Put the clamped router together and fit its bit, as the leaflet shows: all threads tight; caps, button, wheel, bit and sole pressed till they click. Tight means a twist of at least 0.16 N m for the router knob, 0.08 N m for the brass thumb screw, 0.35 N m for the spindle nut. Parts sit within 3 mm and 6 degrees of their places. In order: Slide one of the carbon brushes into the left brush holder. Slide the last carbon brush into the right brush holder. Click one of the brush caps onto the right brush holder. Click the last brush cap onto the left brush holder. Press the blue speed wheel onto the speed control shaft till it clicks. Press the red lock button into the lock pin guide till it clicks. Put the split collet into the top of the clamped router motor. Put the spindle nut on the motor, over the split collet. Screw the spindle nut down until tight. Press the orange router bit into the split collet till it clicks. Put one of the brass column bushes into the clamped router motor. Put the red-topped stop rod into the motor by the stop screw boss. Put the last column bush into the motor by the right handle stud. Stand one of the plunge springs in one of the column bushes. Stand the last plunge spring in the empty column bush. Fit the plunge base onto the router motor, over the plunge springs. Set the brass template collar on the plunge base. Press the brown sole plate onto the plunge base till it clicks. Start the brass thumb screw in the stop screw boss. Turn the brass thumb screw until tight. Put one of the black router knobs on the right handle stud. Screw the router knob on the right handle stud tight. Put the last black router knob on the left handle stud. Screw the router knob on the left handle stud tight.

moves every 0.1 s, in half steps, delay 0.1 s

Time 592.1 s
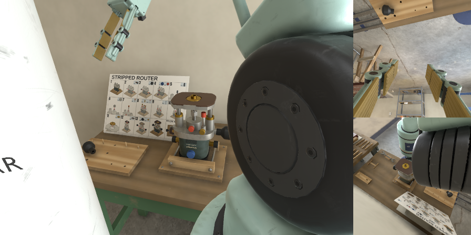C527 R438529424467576444585498447065e497396381

R426534494516432504500
R425548497511430503500
R425564499509430502500
R426584503506432498500
R430600508501434498500
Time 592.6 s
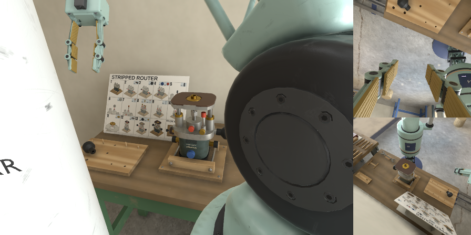C527 R419541423502583444600503509065e468412387

R437616512499440496500
R446624514499450496500
R457630517499460496500
R466632521497466497500
R475632523498472499500
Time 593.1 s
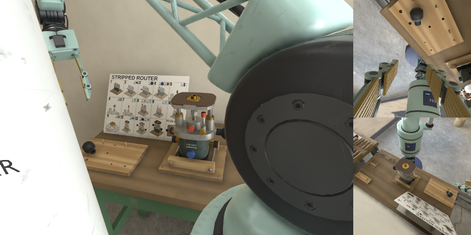C527 R404571427532580450584500555065e440444395

R479630522499478498500
R485616520502484499500
R488598518502486499500
R495566512502490501500
R496540507
